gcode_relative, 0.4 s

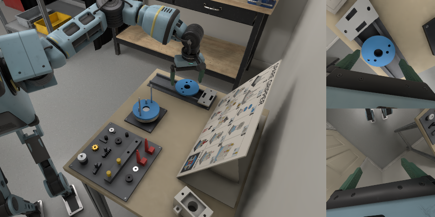R 429 -54 1186, 0 0 -100, 0 100 0, 110. L 188 775 911, 0 -1 -100, -32 -95 1, 110. Base. Camera 784 299 1554, -58 35 -74, 50 87 3

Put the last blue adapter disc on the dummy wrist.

T2 G91 G1 X1.7 Y3.5 Z-9.9 A-0.1 B-0.4 C0.0 S110.0
